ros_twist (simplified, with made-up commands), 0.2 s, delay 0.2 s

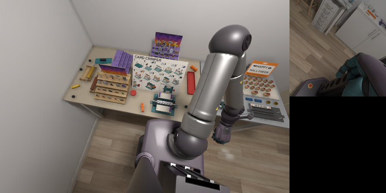R 152 -261 167, 0 -1 -100, -100 -10 0, 27, tips 15 18 125, 15 76 126, 7 43 74, -10 40 66, -21 40 59. Base. Camera 2 164 881, 42 8 -90, 19 -98 0

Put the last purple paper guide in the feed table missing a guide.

twist: {linear: {x: 0.086, y: 0.027, z: 0.007}, angular: {x: -0.04, y: -0.01, z: 0.40}}
gripper: {position: 0.020}
thumb: {thumb_x: 0.000, thumb_y: 0.023, thumb_z: -0.002}
index: {index_x: 0.000, index_y: -0.024, index_z: -0.003}
middle: {middle_x: 0.000, middle_y: 0.000, middle_z: 0.000}
ring: {ring_x: 0.000, ring_y: 0.000, ring_z: 0.000}
little: {little_x: 0.000, little_y: 0.000, little_z: 0.000}
cmd_vel: {linear: {x: 0.000, y: 0.000}, angular: {z: 0.00}}
